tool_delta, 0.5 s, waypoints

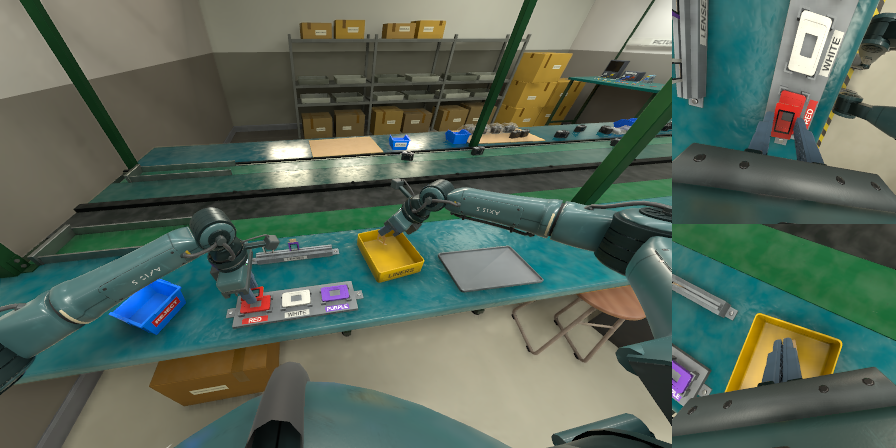R 145 455 509, -42 84 35, 66 1 75, 1. L -202 468 306, 7 100 5, 19 3 -98, 29. Base. Head -10 40. Camera 533, 0 64 77, 100 0 0

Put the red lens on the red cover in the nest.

R500500500500500500501 L494504517497490503495 B500500500
